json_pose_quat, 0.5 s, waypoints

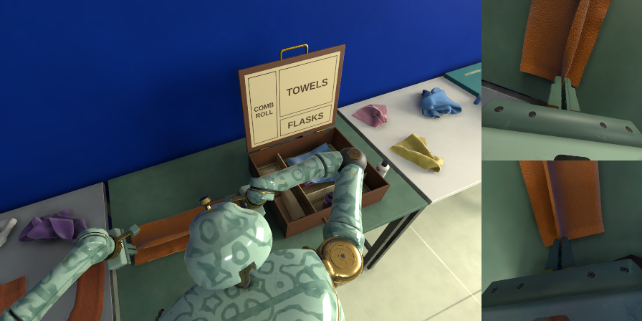R 451 -118 57, 27 21 -94, 96 -1 28, 3. L 468 276 56, 27 -21 -94, -96 0 -28, 4. Base. Camera -30 48 924, 62 -22 -75, -38 -92 -5
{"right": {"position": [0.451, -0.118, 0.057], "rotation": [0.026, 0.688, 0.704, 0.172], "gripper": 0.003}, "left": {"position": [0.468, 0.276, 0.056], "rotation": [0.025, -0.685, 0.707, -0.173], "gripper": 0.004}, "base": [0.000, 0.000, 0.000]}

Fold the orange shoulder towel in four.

{"right": {"position": [0.441, -0.119, 0.038], "rotation": [0.032, 0.687, 0.704, 0.177], "gripper": 0.000}, "left": {"position": [0.459, 0.277, 0.037], "rotation": [0.028, -0.683, 0.707, -0.179], "gripper": 0.003}}
